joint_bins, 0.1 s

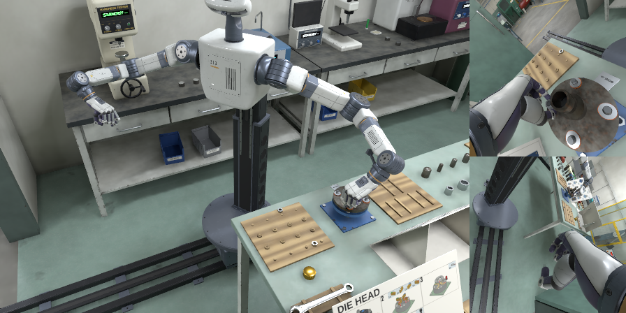R joints 17 66 -5 92 -74 99 76, 439 -421 1018, 24 9 -97, -36 93 0, 22, tips 16 21 107, 17 72 108, 7 44 74, -10 40 66, -22 39 60. L joints -49 53 53 81 104 -82 -88, 234 627 906, 0 0 -100, -69 72 0, 12, tips 15 -28 124, 15 -66 125, 6 -43 74, -10 -40 66, -21 -39 60. Torso joints 774. Base. Camera 1307 775 1906, -67 -41 -61, -52 85 -1

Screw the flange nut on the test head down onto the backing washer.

127 128 129 128 128 128 128 59 128 128 128 128 128 128 128 128 128 128 128 128 128 128 128 128 128 128 128 128 128 128 16 128 127 128 128 129 128 128 128 128 128 128 128 128 128 128 128 128 128 128
